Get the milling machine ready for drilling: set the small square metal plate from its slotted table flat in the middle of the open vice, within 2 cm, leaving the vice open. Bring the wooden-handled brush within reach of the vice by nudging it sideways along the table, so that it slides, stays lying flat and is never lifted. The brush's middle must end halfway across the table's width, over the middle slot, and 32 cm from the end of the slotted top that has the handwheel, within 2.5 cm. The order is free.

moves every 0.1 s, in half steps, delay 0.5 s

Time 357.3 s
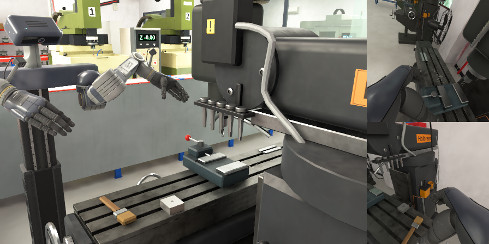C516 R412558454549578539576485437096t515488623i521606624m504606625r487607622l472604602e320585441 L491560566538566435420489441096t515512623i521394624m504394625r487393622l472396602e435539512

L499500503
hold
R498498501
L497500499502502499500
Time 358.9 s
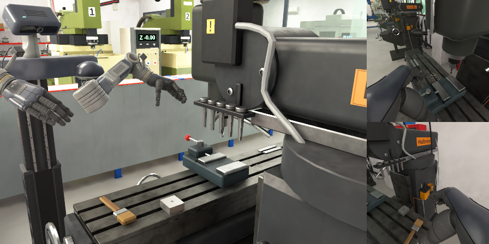C516 R412553454549578539576485437096t515488623i521606624m504606625r487607622l472604602e320579442 L487566549530582452408512463096t515512623i521394624m504394625r487393622l472396602e418553501

L491530448529522493500e441568516
L493530447529522493500
L494532448527524494500
L496532447527524494500
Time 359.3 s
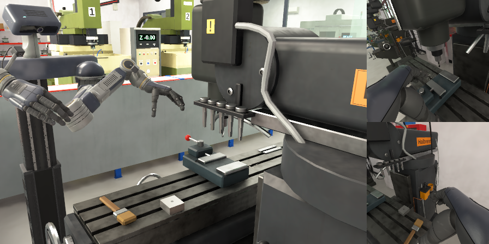C516 R412553454549578539576485437096t515488623i521606624m504606625r487607622l472604602e320579442 L484573538527590466404523483096t515512623i521394624m504394625r487393622l472396602e404568500

L496532447529522493500
L498532448529522493500
L500532447529522493500
L502532446527522494500
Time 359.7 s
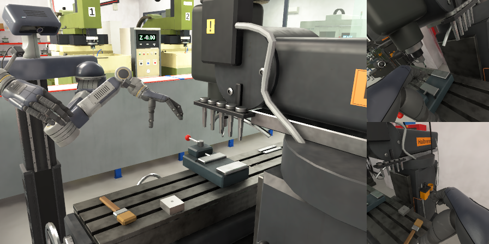C516 R412553454549578539576485437096t515488623i521606624m504606625r487607622l472604602e320579442 L482580526528594482405529506096t515512623i521394624m504394625r487393622l472396602e392583505

L505532446527522494500e487528521
L505534446529522493500
L507534447529522493500
L511532444529522493500
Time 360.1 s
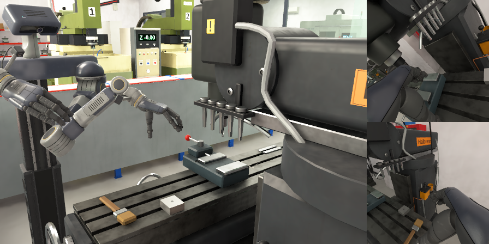C516 R412553454549578539576485437096t515488623i521606624m504606625r487607622l472604602e320579442 L482588515531595498409531529096t515512623i521394624m504394625r487393622l472396602e385594511

L512532446527522494500
L512534446527524494500
L513534445529524493500
L512536443529522493500e513504501
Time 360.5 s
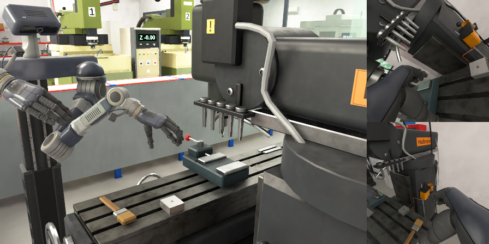C516 R412553454549578539576485437096t515488623i521606624m504606625r487607622l472604602e320580441 L484595502537592513418526550096t515512623i521394624m504394625r487393622l472396602e383601516

L512542439527522494500
L510548433525522495500
L509556431521516495500
L506554438514510495500
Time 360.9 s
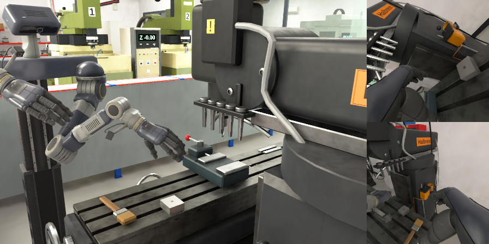C516 R412553454549578539576485437096t515488623i521606624m504606625r487607622l472604602e320580441 L487603490545585526429517569096t515512623i521394624m504394625r487393622l472396602e386604518

L502544453505506497500
L500528471
L499512491
hold
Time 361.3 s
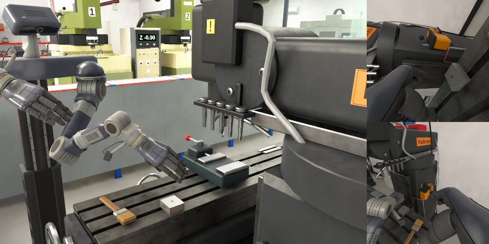C516 R412553454549578539576484437096t515488623i521606624m504606625r487607622l472604602e320579442 L489613475553577535441505580096t515512623i521394624m504394625r487393622l472396602e390605518

hold
hold
hold
hold
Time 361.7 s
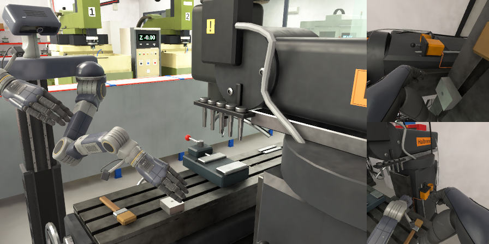C516 R412553454549578539576485437096t515488623i521606624m504606625r487607622l472604602e320580441 L490620468555575536443503582096t515512623i521394624m504394625r487393622l472396602e391606519

L501498504
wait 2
L501522504t500499500i500501500m500502500r500502500l500501501
L502544503t500490501i500510501m500510500r500510500l500507504
L503548505t500488501i500513501m500512500r500512500l500508504e502510511
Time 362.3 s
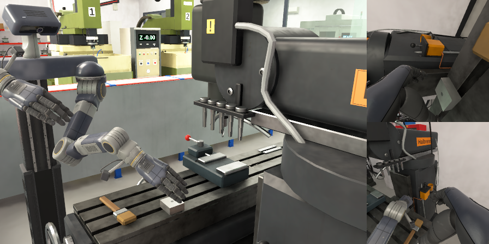C516 R412553454549578539576485437096t515488623i521606624m504606625r487607622l472604602e320580442 L490620468555575535443504582096t515512623i521394624m504394625r487393622l472396602e391606519

L502540503t500485501i500514501m500512500r500512500l501508504
L501526502500500500500t500487500i500512500m500512500r500512500l501508504
L499512503t500488500i500511500m500512500r500512500l500508503
Lt500489500i500511500m500512500r500512500l500510502
Lt500495500i500505500m500505500r500505500
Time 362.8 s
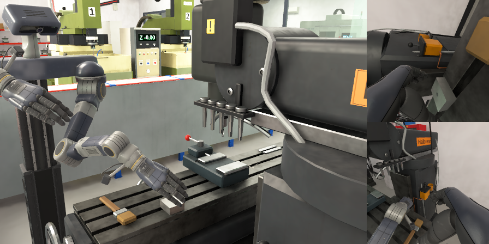C516 R412553454549578539576485437096t515488623i521606624m504606625r487607622l472604602e320579442 L490626468555575535443504582090t515506624i521401625m504400625r488400622l472400605e391608521

Lt500496500i500502500m500501500r500505500l500507500
Lt501483498i500507499m500503499
Lt502471495i500514498m500507498r500502500
Lt502468493i500516497m500508498
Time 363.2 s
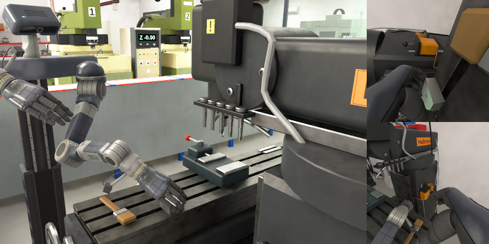C516 R412553454549578539576485437096t515488623i521606624m504606625r487607622l472604602e320579442 L490631468555575536443503582059t515490624i521416626m504415625r488415622l472410609e391609522

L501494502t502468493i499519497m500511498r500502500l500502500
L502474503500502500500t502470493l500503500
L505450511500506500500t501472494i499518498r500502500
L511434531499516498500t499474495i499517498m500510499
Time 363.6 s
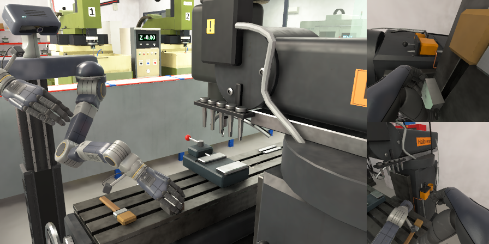C516 R412553454549578539576485437096t515488623i521606624m504606625r487607622l472604602e320579442 L490631468555575536443503582056t515488624i521418625m504417625r488421622l472419609e391609522

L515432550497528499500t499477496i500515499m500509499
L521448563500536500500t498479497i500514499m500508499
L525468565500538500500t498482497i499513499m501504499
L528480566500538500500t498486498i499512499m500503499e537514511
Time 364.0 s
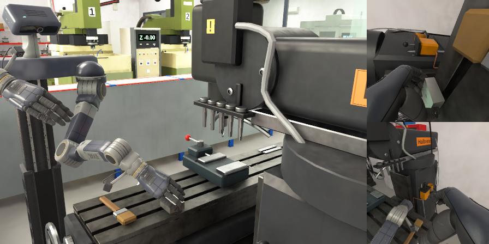C516 R413553454549578540576485437096t515488623i521606624m504606625r487607622l472604602e320579442 L491627469556576535444503583054t517486624i521417625m504417625r488423622l472422609e392608521

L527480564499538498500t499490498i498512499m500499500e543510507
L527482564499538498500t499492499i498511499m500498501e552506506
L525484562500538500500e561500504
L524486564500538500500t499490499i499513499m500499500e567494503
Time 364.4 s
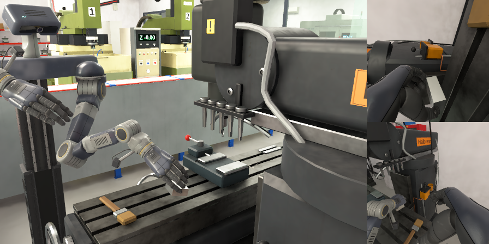C516 R412553454549578539576484437096t515488623i521606624m504606625r487607622l472604602e320579442 L496617480562576520466503594050t516485624i522415626m504424624r488424622l472422609e395611523

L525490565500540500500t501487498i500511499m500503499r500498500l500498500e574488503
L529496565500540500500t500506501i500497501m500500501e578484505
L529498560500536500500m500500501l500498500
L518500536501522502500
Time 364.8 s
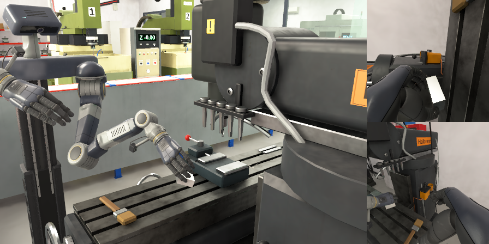C516 R413553454549578540576485437096t515488623i521606624m504606625r487607622l472604602e320579442 L502614493565576501494504600048t515483624i521419625m504422625r488424622l472422609e406613525

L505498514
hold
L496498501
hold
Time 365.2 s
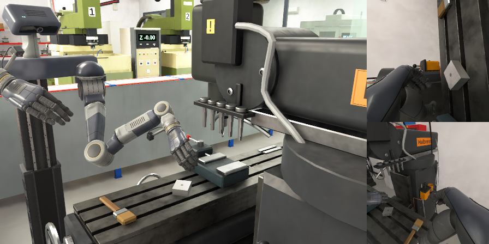C516 R412553454549578539576484437096t515488623i521606624m504606625r487607622l472604602e320580442 L508612506563575482523504597042t515481624i521424626m504422626r488422622l472420609e422610527

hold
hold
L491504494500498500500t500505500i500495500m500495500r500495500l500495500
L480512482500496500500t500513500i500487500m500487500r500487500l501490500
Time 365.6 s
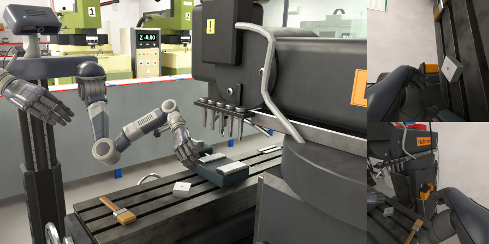C516 R413553454549578539576485437096t515488623i521606624m504606625r487607622l472604602e320580442 L509612507562576480527504596046t515484625i521422626m504422626r488422622l472420609e425609527

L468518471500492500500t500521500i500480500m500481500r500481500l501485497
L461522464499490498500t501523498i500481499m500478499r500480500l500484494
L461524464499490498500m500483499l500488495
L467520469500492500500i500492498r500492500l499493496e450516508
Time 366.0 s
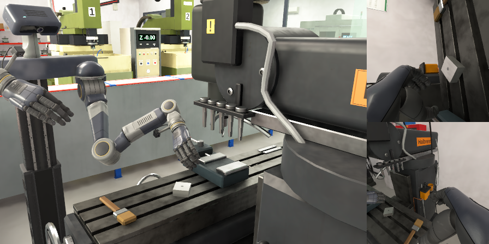C516 R413553454549578539576485437096t515488623i521606624m504606625r487607622l472604602e320579442 L509612506562576481526503597048t515485625i521421626m504422626r488421622l472419609e424610527

L475516478500494500500r500495500l499494497e465508505
L484510487500496500500
L491504494
L497502499
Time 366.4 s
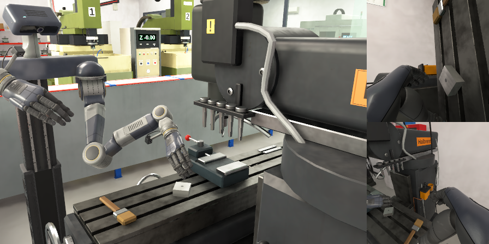C516 R412553454549578539576485437096t515488623i521606624m504606625r487607622l472604602e320579442 L501617499564576485519504598096t515509624i521399625m504397625r488398622l473401605e412615529

hold
hold
hold
hold
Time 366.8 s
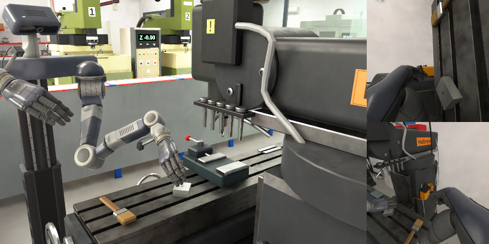C516 R412553454549578539576485437096t515488623i521606624m504606625r487607622l472604602e320579442 L498620495564576487516503599096t515512623i521394624m504393625r487393622l472395602e406617530

hold
hold
hold
L498498501
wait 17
L499522503t499492501i500506501m500504500r500504500l500502501
L499544503499498498500t499482501i500516501m500513500r500512500l501509505
L498546501t500483501i500515501m500513500
L497540502t500486500i500512500m500513500r500510499l500507503
L498526501t500487500i500512500m500513500r500511500l500510503
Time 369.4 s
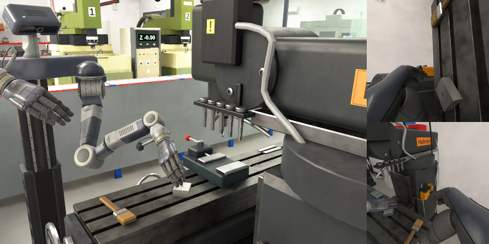C516 R412553454549578539576485437096t515488623i521606624m504606625r487607622l472604602e320579442 L498620495564576487516503599096t516512623i521394624m504393625r487393622l472395602e406617531

L498512501t500493500i500511500m500512500r500511500l500512502
Lt500498500i500505500m500511500r500512500l500511501e500496493
Li500499500m500501500r500505500
Lt501487499i500505500m500501500r500506500
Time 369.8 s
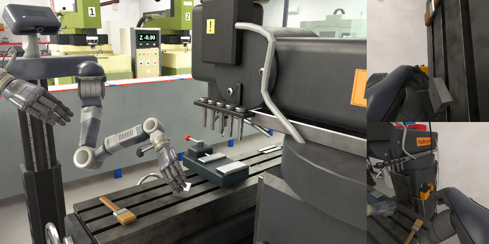C516 R412553454549578539576485437096t515488623i521606624m504606625r487607622l472604602e320579442 L498628495565575487515504599072t515495624i521410625m504406625r487404622l473404606e403621536

Lt502474496i500512499m500503499
Lt503465493i500517498m500508499
Lt503468493
L500496500i500519497m500510498r500501500l500501500
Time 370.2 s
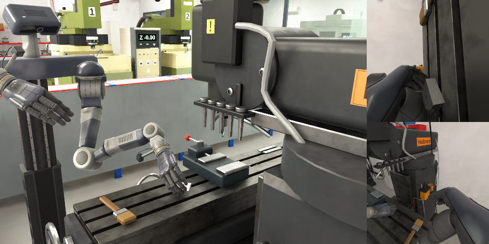C516 R412553454549578539576485437096t515488623i521606624m504606625r487607622l472604602e320580442 L498631495565575487516504599057t514490624i521418625m504418625r488418622l473419610e402621536

L499482498500502500500t504469493
L500462500
L504438509499504498500t501469493
L509422523500510500500
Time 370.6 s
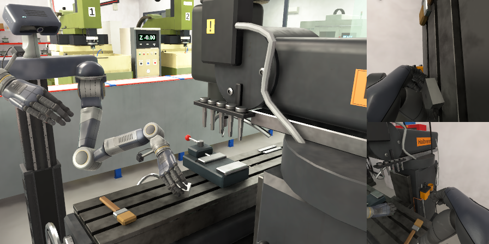C516 R412553455549578539576484437096t515488623i521606624m504606625r487607622l472604602e320579442 L498631496565575487515504599054t514486624i521418625m504416625r488422622l473420610e403621536

L521430546500518500500e570462464
L535448563499526498500e588460477
L545466573499530498500t499470493e601462496
L549476576500532500500e607462512
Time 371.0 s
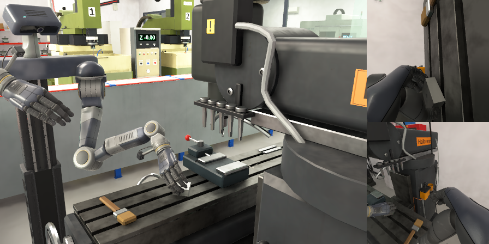C516 R413553454549578540576485437096t515488623i521606624m504606625r487607622l472604602e320579442 L498627495564576486517503598054t517486624i522417625m504417625r488423622l473421609e406619533

L546482571500532500500e599464525
L537486562500528500500t498471493i499519497e583466530
L525488548500520500500e560474527
L514490534500512500500e541482521
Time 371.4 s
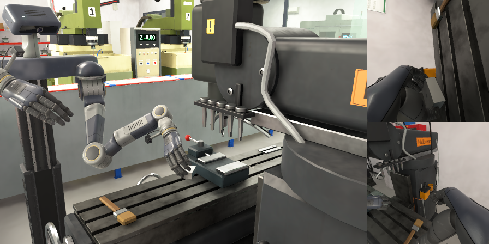C516 R412553454549578539576484437096t515488623i521606624m504606625r487607622l472604602e320579442 L504614505562575476532503595054t517486624i522417625m504416625r488423622l473421610e424611529

L504492517500506500500e521490510
hold
L496494501
hold
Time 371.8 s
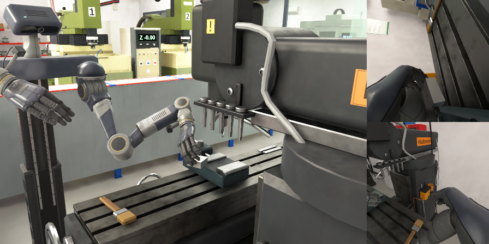C516 R413553455548578539576485437096t515488623i521606624m504606625r487607622l472604602e320579442 L514612518554576463552504585054t516486624i521417625m504416625r488423622l473421610e442604534

hold
hold
L494494502
L493494500
